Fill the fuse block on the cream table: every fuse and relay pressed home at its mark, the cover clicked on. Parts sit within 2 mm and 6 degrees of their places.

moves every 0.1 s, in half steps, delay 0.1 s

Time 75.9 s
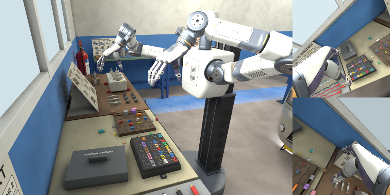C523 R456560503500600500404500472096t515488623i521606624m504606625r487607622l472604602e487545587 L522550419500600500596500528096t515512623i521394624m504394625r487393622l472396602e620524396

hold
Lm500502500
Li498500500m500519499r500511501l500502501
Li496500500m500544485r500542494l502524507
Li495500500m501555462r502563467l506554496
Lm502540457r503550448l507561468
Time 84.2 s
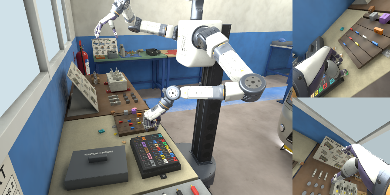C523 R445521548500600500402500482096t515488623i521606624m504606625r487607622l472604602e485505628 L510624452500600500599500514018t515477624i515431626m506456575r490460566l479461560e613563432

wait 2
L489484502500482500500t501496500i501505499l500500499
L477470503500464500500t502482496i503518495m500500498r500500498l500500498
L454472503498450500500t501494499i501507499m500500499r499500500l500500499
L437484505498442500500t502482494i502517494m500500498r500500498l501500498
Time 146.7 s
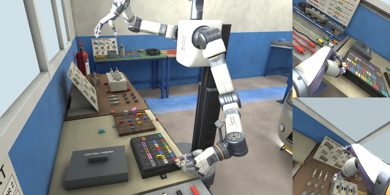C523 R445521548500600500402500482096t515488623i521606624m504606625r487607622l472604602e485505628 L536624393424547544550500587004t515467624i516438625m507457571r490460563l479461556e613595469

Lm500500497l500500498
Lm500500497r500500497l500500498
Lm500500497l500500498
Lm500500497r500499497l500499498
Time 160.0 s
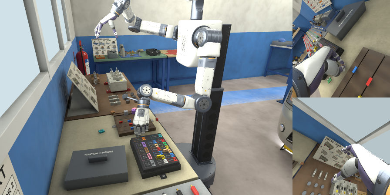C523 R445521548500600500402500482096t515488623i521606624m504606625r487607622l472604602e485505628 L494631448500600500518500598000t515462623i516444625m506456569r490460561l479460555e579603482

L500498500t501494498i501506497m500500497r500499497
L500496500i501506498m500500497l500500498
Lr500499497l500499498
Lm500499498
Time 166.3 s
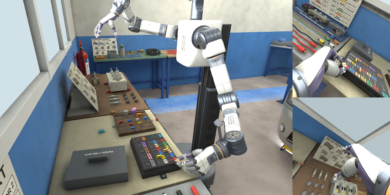C523 R445521548500600500402500482096t515488623i521606624m504606625r487607622l472604602e485505628 L536624393422547541547500588004t515467624i516438625m507457572r490460564l479461557e612596471

Lm500500497r500500497l501500498
Lm500500497l500500498
Lm500500497r500500497l500500498
hold
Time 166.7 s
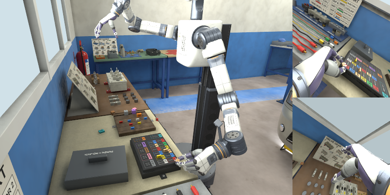C523 R445521548500600500402500482096t515488623i521606624m504606625r487607622l472604602e485505628 L536624393422547541547500588004t516466624i515438625m507456568r491460561l479461555e612596471

L500492500500502498500m500500497r499500497l500499498
L500478500499502496500
L495464503491508486500m500500497r500499498l500499498
L488454507481518469500
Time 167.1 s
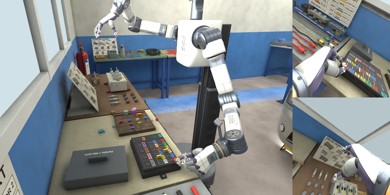C523 R445521548500600500402500482096t515488623i521606624m504606625r487607622l472604602e485505628 L536622393424549542548500588004t516466624i515438625m507456565r490460558l479460552e615595470

L478456515473526459500
L470464524469528458500m500499499r499499499l500499499
L462474530465528459500
L459484535462526460500
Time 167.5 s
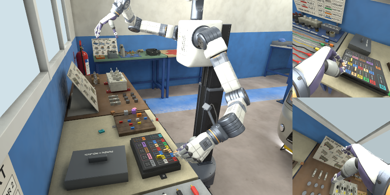C523 R445521548500600500402500482096t515488623i521606624m504606625r487607622l472604602e485505628 L532614397449576540563501578004t516466624i515438625m507456563r490459557l478459551e621587461

L458492539462526462500t501481493r500498499
L458494539459526463500
L458496539457528465500
L460498540457528467500
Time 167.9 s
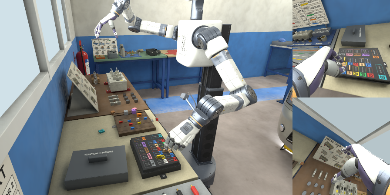C523 R445521548500600500402500482096t515488623i521606624m504606625r487607622l472604602e485505628 L525613404478595522577503564004t515466624i515438625m507455563r490457556l478459551e621582453

L460500540456526471500
L459498542453526472500
L461500544452526476500
L461504542452526478500
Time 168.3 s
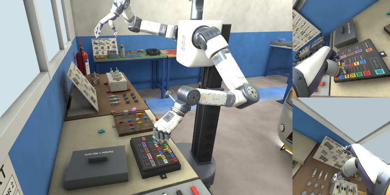C523 R445521548500600500402500482096t515488623i521606624m504606625r487607622l472604602e485505628 L517613411501600491588504547004t515466624i515438625m507455563r490457556l478459551e617580448

L463510541451524480500
L469516534452522484500
L479522526464518489500
L490522514481510493500
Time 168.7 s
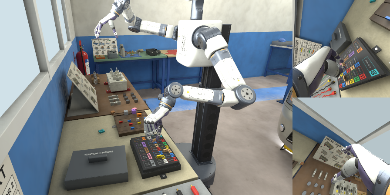C523 R445521548500600500402500482096t515488623i521606624m504606625r487607622l472604602e485505628 L511615418509590458595505531004t515466624i515438625m507455563r490457556l478459551e612581447

L497516503
L500510498
hold
L500502500
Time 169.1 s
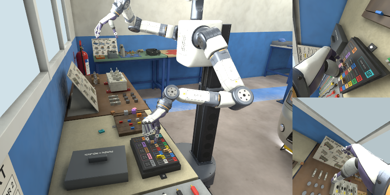C523 R445521548500600500402500482096t515488623i521606624m504606625r487607622l472604602e485505628 L510618419509588453596505528004t515466624i515438625m507455563r490457556l478459551e612582447

hold
hold
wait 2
L504506499497502503500t503481493
L506510499
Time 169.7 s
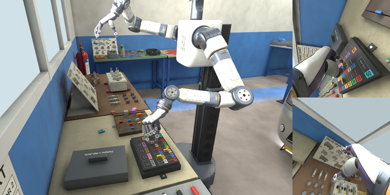C523 R445521548500600500402500482096t515488623i521606624m504606625r487607622l472604602e485505628 L510619419508588452596506527004t515466624i515438625m507455563r490457556l478459551e612582448

L506512501
L502508500500500502500
L500506500
hold
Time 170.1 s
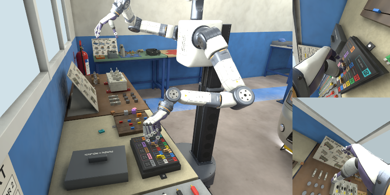C523 R445521548500600500402500482096t515488623i521606624m504606625r487607622l472604602e485505628 L511620419507587452596508527005t516466624i515438625m507455563r490457556l478459551e614582449

hold
L500504500500500502500t504471487i506530486l500500501
L502506500t505462479i508538478
L500508500501500496500t506461479
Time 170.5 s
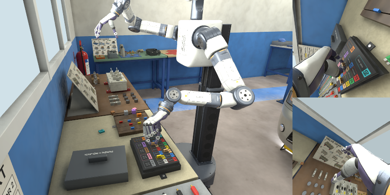C523 R445521548500600500402500482096t515488623i521606624m504606625r487607622l472604602e485505628 L511620419506587451596509527004t515466623i515438625m507455563r490457556l478459551e614583450

L499508498502500490500t506461479i509539477
L499508498
L500508498502500499500l500500499
L508510502497500514500
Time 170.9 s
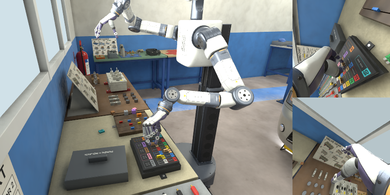C523 R445521548500600500402500482096t515488623i521606624m504606625r487607622l472604602e485505628 L511621419509587452596505527003t515465623i515438625m507455563r490457556l478459551e613582448

L514510503494500525500
L514510503495500521500
L506510499499500506500
L495512497503500486500t506465481i509543475
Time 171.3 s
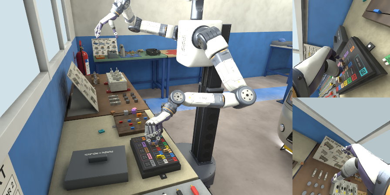C523 R445520548500600500402500482096t515488623i521606624m504606625r487607622l472604602e485505628 L512621419498586449595518526002t515463623i515436625m507455563r490457556l478459550e619584454

L489510495509500471500
L491510496508500475500
L497510497504500491500
L508512502497500512500
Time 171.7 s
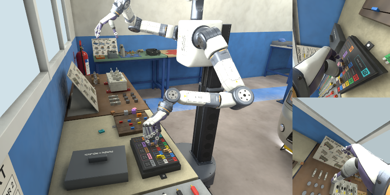C523 R445521548500600500402500482096t515488623i521606624m504606625r487607622l472604602e485505628 L511621419509587452596505527002t514463623i515436625m507455563r490457556l478459550e613582449

L514512503493500527500
L514512503495500521500
L506512499499500506500
L497512497503500486500t508467482i510544474
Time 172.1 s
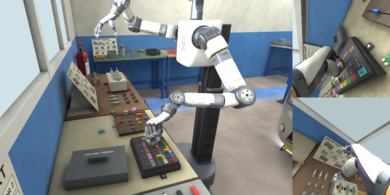C523 R445520548500600500402500482096t515488623i521606624m504606625r487607622l472604602e485505628 L512622419497586449595518526002t514462623i515435625m507455563r490457556l478459550e619584455

L491510496508500473500
L493510494508500477500
L497512497504500491500
L506514501497500512500t507465481i509542476
